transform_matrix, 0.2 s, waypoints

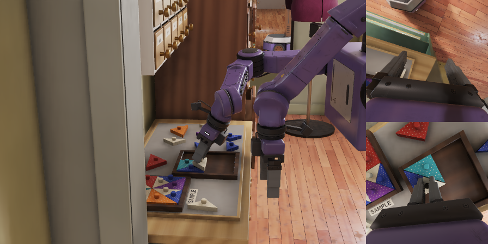R 546 -39 63, 41 -21 -89, -46 -89 0, 15. L 390 310 124, 0 0 -100, 0 100 0, 94. Base. Camera 612 1492 666, -1 -95 -31, -100 2 -2
right matrix: 0.791 -0.458 0.405 0.546 -0.406 -0.889 -0.210 -0.039 0.457 0.002 -0.890 0.063; gripper: 0.015
left matrix: -1.000 0.000 0.001 0.390 0.000 1.000 0.000 0.310 -0.001 0.000 -1.000 0.124; gripper: 0.094
base: 0.000 0.000 0.000

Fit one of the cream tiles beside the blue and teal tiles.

right matrix: 0.792 -0.457 0.406 0.546 -0.406 -0.889 -0.210 -0.039 0.457 0.001 -0.890 0.057; gripper: 0.013
